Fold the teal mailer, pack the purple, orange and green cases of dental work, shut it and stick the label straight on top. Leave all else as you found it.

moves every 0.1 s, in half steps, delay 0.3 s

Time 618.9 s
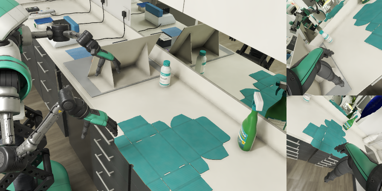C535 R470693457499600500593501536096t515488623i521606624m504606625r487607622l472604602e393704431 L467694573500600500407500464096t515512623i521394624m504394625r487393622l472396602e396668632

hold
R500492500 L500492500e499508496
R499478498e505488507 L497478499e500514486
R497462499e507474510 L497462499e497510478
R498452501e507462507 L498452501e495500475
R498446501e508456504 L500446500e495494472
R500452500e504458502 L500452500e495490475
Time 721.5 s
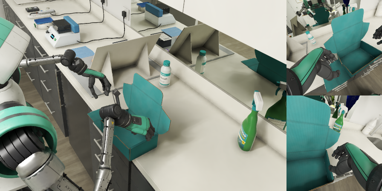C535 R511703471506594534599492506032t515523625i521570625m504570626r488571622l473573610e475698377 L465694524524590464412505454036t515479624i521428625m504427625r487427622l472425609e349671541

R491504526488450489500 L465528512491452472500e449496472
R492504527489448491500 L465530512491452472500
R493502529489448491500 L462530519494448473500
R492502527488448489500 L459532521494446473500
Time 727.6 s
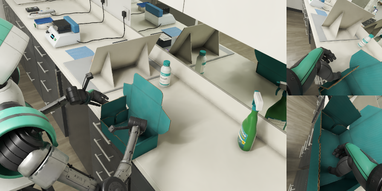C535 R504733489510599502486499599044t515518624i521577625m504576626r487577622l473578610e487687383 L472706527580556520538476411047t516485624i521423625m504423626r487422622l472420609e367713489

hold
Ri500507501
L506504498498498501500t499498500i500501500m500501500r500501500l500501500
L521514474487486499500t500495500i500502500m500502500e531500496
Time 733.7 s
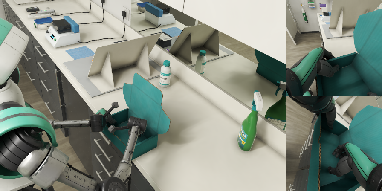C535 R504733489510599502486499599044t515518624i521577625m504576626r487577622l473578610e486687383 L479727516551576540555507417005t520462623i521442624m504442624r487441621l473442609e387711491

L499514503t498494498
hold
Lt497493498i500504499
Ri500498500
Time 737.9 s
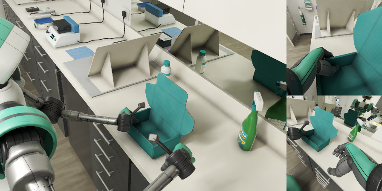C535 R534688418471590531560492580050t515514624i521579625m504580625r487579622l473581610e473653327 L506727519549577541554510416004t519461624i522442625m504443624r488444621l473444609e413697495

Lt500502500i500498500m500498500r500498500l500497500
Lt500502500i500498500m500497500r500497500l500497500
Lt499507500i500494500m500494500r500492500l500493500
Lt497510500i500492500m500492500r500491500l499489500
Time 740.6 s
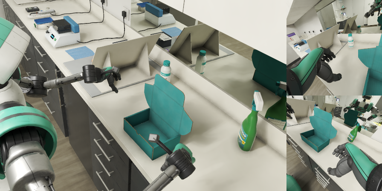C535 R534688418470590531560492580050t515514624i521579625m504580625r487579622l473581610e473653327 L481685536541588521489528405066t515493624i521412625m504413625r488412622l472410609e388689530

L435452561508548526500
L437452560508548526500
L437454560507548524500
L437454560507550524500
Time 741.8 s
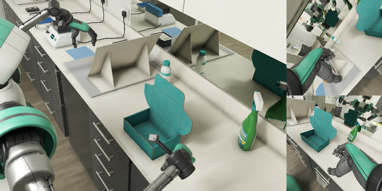C535 R534688418470590531560492580050t515514624i521579625m504580625r487579622l473581610e473653327 L438655576504599515403507476072t515497624i521410625m504410625r488409622l473408608e344652545

hold
hold
hold
hold
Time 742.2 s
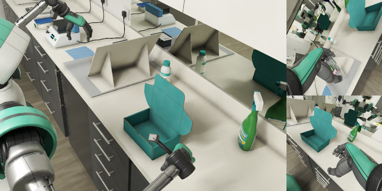C535 R534688418470590531560492580050t515514624i521579625m504580625r487579622l473581610e473653327 L433651581499598517400500492072t515497624i521410625m504410625r488409622l473408608e346650546

hold
L497498499
hold
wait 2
B501503498
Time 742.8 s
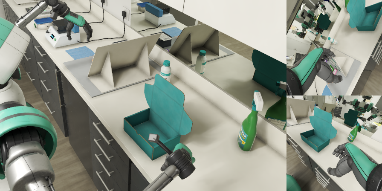C535 R534688418470590531560492580050t515514624i521579625m504580625r487579622l473581610e473653327 L433651581499598517400500491072t515497624i521410625m504410625r488409622l473408608e346650546

B503512493
L499502503 B505523486
B508534480
B511543475
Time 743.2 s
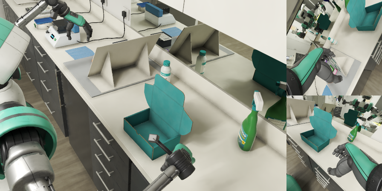C535 R534688418471590531560492579050t515514624i521579625m504580625r487579622l473581610e473653327 L433651581499598518400500492072t515497624i521410625m504410625r488409622l473408608e345650547

B513551471
B515557467
B516560464
B516560464
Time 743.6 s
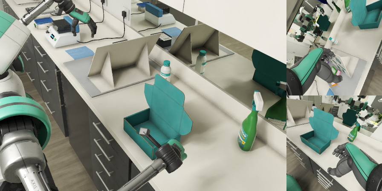C535 R528688425473590533565492575050t515514624i521579625m504580625r487579622l473581610e463653337 L437651594500598518400500498072t515497624i521410625m504410625r488409622l473408608e348650563

B515558466
B514555468
B513549471
B511541476
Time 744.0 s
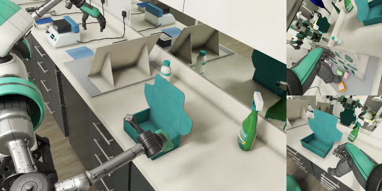C535 R519688437476590536573492568050t515514624i521579625m504580625r487579622l473581610e445653356 L447651615502598517400500509072t515497624i521410625m504410625r488409622l473408608e354650593

B508531482
B504520488
hold
hold
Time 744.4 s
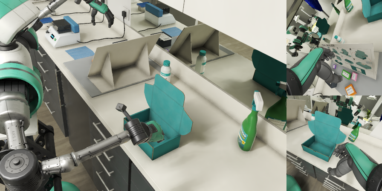C535 R513688448479591537578492562050t515514624i521579625m504580625r487579622l473581610e432653373 L456652631503599517401500517072t515497624i521410625m504410625r488409622l473408608e362650617

hold
hold
hold
hold
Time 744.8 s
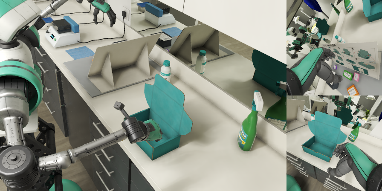C535 R512688448480590538579492561050t515514624i521579625m504580625r487579622l473581610e429653377 L457651632503598517402500518072t515497624i521410625m504410625r488409622l473408608e364650622

hold
hold
hold
hold
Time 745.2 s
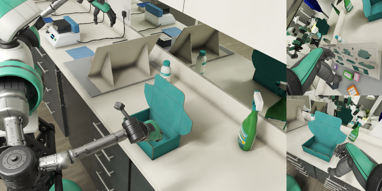C535 R512688449480590538579492561050t515514624i521579625m504580625r487579622l473581610e429653377 L458651633503598517402500518072t515497624i521410625m504410625r488409622l473408608e364650622

L508540529507520495500t500502500i500498500m500498500r500498500l500497499
L515582558513540491500e481528494
L516598569515548490500
L515596567515548487500
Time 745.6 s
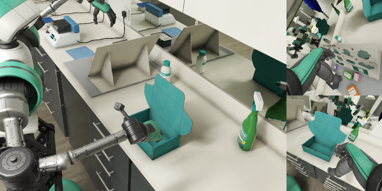C535 R512688448480590538579492561050t515514624i521579625m504580625r487579622l473581610e429653377 L458652632504598518402501520072t515497624i521410625m504410625r488409622l473408608e364650622

L516594566515548487500
L516594566517548489500
L516594566518548490500
L514598563517546489500
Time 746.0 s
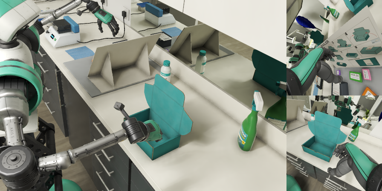C535 R512688448480590538579492561050t515514624i521579625m504580625r487579622l473581610e429653377 L462673648520595524415505553076t515499624i521408625m504408625r488407622l473406607e363658621

L510602546517544489500
L506604530515540490500
L503590515511524495500
L501568504
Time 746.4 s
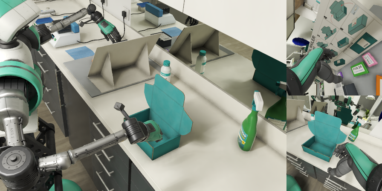C535 R512688448480590538579492561050t515514624i521579625m504580625r487579622l473581610e429653377 L466694661537589525439503580076t515499624i521408625m504408625r488407622l473406607e373666618

L497536499
L497510499500500500500
hold
hold
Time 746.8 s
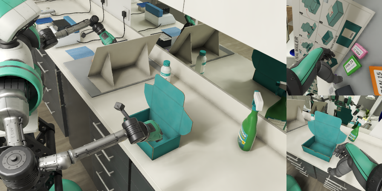C535 R512688448480590538579492561050t515514624i521579625m504580625r487579622l473581610e429653377 L467712664544587524452500588076t515499624i521408625m504408625r488407622l473406607e381671616

hold
L497538507
L493574512
L494578509
L498564504t500496500i500503500m500503500r500503500l500502501
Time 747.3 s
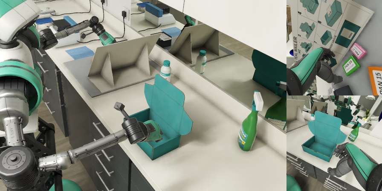C535 R512688448480590538579492561050t515514624i521579625m504580625r487579622l473581610e429653377 L467712664544587524452500588076t515499624i521408625m504408625r488407622l473406607e381671616

L499544498t500491500i500509500m500509500r500508500l500508502
L499524498t500487500i500513500m500512500r500512500l500511502
L500510500t500488500i500512500m500512500r500512500l500510501
Lt500499500i500502500m500503500r500507500l499506500
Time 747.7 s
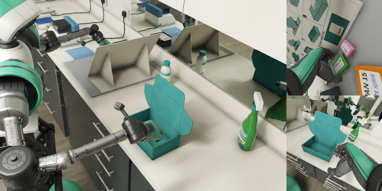C535 R512688448480590538579492561050t515514624i521579625m504580625r487579622l473581610e429653377 L466727666544587524452500588075t515498624i521409625m504408625r488408622l473406607e385674613

Lt500495500i500503500r500504500l499504500
Lt500487499i500506500m500501500
L498502501t501479497i499510499m500504499l500501500
hold
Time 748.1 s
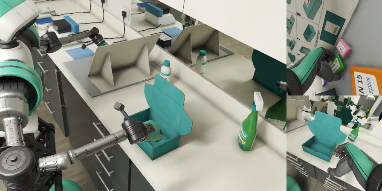C535 R512688448480590538579492561050t515514624i521579625m504580625r487579622l473581610e429653377 L466730665544587524452500588055t515489624i521418625m504419625r488421622l473418609e387674613

Lt501481497i500514498m500508498r500503500l500503500
Lm501509499
hold
Lm501508499
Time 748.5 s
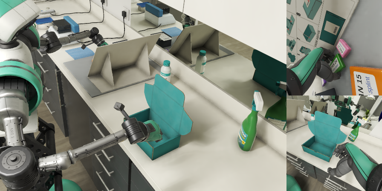C535 R512688448480590538579492561050t515514624i521579625m504580625r487579622l473581610e429653377 L466730666544587524452500588053t515485624i521418625m504418625r488422622l472420609e386674613

L500492500
L501446502
L501394502
L499368496t501481497m500504500
L498366487e466466521
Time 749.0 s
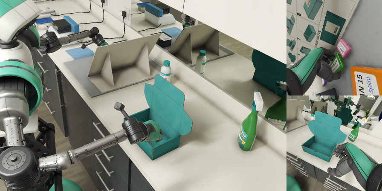C535 R512688448480590538579492561050t515514624i521579625m504580625r487579622l473581610e429653377 L466729665544587524452500588052t515486624i522418625m504420625r488425622l472423609e386674613

L497374468
L495382447
L494394427500498500500
L492404411500496500500
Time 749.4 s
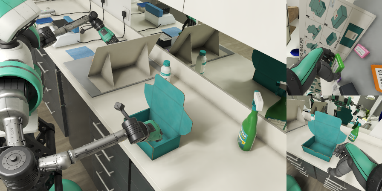C535 R512688448480590538579492561050t515514624i521579625m504580625r487579622l473581610e429653377 L466701664544587525452500588051t515486624i522418625m504421625r488425622l472423609e379669617

L491408402
L491410402497498499500
L493414401497498499500
L498418397499498498500
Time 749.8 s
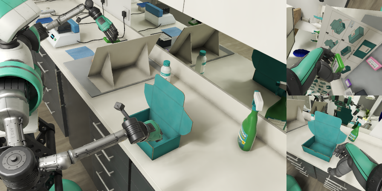C535 R512688448480590538579492561050t515514624i521579625m504580625r487579622l473581610e429653377 L464678647543587526450499587051t515486624i522418625m504421625r488425622l472423609e368665619

L508430391499498498500
L517446384497496499500
L530468380
L540486378499498498500
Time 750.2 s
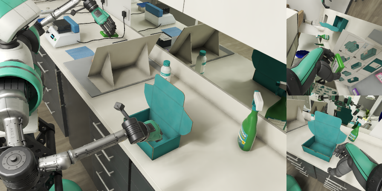C535 R512688448480590538579492561050t515514624i521579625m504580625r487579622l473581610e429653377 L463660625543586527449499586051t515486624i522418625m504421625r488425622l472423609e363660620

L546502376499498498500
L548512375499498498500t502481497i498514499m500504499
L547526378498498497500
L545540382498498497500
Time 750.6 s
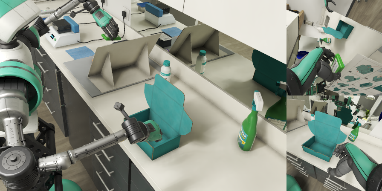C535 R512688448480590538579492561050t515514624i521579625m504580625r487579622l473581610e429653377 L469655598541587528446499584051t515486624i522418625m504421625r488425622l472423609e370657621

L542552384499498498500
L540558385499498498500
L540560388499498498500
L542560389499498498500
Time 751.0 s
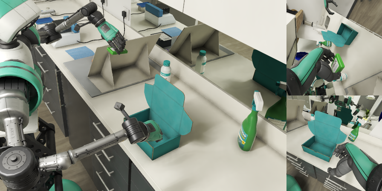C535 R512688448480590538579492561050t515514624i521579625m504580625r487579622l473581610e429653377 L479662572541587528445499583051t515485624i521418626m503421625r488425622l472423609e387664617

L545562389499498498500
L551562390
L559562394
L565562400501500497500
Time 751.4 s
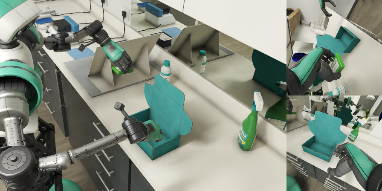C535 R512688448480590538579492561050t515514624i521579625m504580625r487579622l473581610e429653377 L487675548540587529443499582051t516485624i521418626m503421625r488425622l472423609e402672608

L571564405
L573564409
L571570413
L563582423
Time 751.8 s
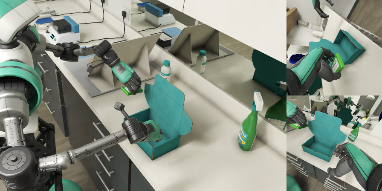C535 R512688448480590538579492561050t515514624i521579625m504580625r487579622l473581610e429653377 L500689526540587529442499582051t516485624i521418626m503421625r488425622l472423609e416678593

L544602448
L525616473
L512612492
L503596501
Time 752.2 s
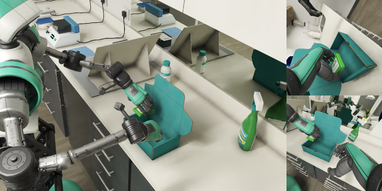C535 R512688448480590538579492561050t515514624i521579625m504580625r487579622l473581610e429653377 L514705509540587529442499581051t516485624i521418626m503421625r488425622l472423609e425681576

L501570502
L500544500t501486498i500511499m501503500
L499522498t500495500i500504500m500501500
Lt500501500i500499500m500499500r500499500l500499500
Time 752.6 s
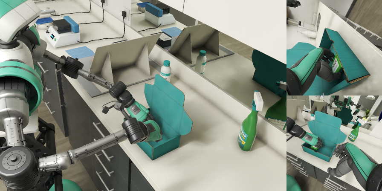C535 R512688448480590538579492561050t515514624i521579625m504580625r487579622l473581610e429653377 L516727507540587529442499582051t516485624i521418626m503421625r488425622l472423609e422688570

Lt500501500i500498500m500498500r500498500l500498500
Lt500501500i500498500m500497501r500497500l500497500
Lt500502500i500498500m500496501r500497500l500497500
Lt500506500i500495500m501493501r500493500l500493500
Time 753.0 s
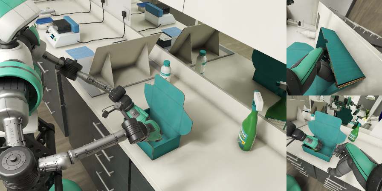C535 R512688448480590538579492561050t515514624i521579625m504580625r487579622l473581610e429653377 L516731506541586529442501582053t515487624i521417626m503421624r488425622l472423609e421690569

Lt500509500i500492500m501491500r500488500l500491500
Lt500506500i500491499m501493500
Li500492499m500497500l501497500
Li500494499l500497499
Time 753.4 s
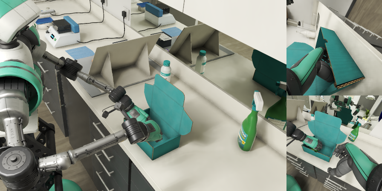C535 R512688448480590538579492561050t515514624i521579625m504580625r487579622l473581610e429653377 L516731506541586529442500582061t515491624i521415626m503415625r488419622l472416610e421690569

hold
Li501498500
Li501500500
Lt500499500i501501500
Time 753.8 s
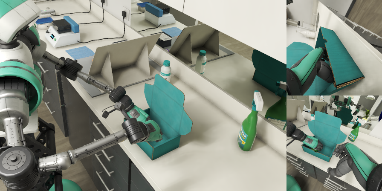C535 R512688448480590538579492561050t515514624i521579625m504580625r487579622l473581610e429653377 L516731507541587529442500582073t515496624i521405625m504410625r488411622l473410609e421690569

Li501502500
Li500503500
Li500503501
Li500503501
L501498502i500503501
L501486502
L501468502i500502500
L500446500
L498428501t500504500i500497500m500497500r500496500l500495498
